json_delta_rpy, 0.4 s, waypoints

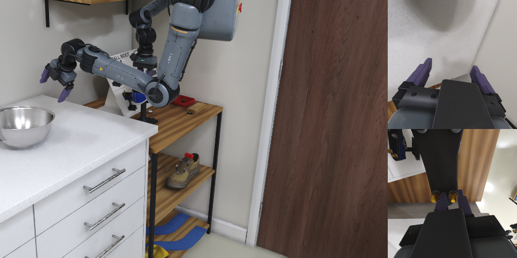R 300 -270 207, 0 0 -100, -99 16 0, 27. L 574 61 243, 52 -22 -83, 78 -27 56, 94. Base. Camera -171 1634 787, 11 -92 -37, -99 -15 7

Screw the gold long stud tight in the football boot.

{"right": {"position": {"x": -0.2, "y": 0.0, "z": 0.4}, "rotation": {"roll": 0.0, "pitch": 0.0, "yaw": 23.4}, "grip": 0.00}, "left": {"position": {"x": 0.2, "y": 0.0, "z": 0.1}}, "base": {"forward": -0.1, "left": 0.0, "turn_left": 0.0}}
